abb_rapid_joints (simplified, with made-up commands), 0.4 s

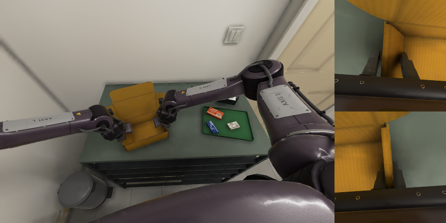R joints 84 29 -117 93 -47 -27 -36, 535 -109 21, 40 3 -92, 9 -100 0, 9. L joints 85 31 -115 101 -51 -33 -21, 519 101 46, 44 -2 -90, 8 -99 6, 38. Torso joints 825. Base. Head -16 52. Camera 127 -21 669, 59 -17 -79, -27 -96 0
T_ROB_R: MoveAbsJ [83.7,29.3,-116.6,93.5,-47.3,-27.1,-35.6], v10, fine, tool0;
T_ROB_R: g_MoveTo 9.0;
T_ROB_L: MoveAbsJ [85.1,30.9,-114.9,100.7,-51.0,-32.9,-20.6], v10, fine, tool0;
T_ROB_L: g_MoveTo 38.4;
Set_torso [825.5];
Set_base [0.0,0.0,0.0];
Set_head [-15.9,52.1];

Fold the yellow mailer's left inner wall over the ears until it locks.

T_ROB_R: MoveAbsJ [83.9,30.4,-117.0,95.6,-45.5,-30.3,-35.4], v30, fine, tool0;
T_ROB_R: g_MoveTo 28.0;
T_ROB_L: MoveAbsJ [83.8,29.0,-116.2,98.1,-52.5,-34.3,-20.7], v60, fine, tool0;
T_ROB_L: g_MoveTo 0.4;
Set_base [-0.1,0.0,0.0];
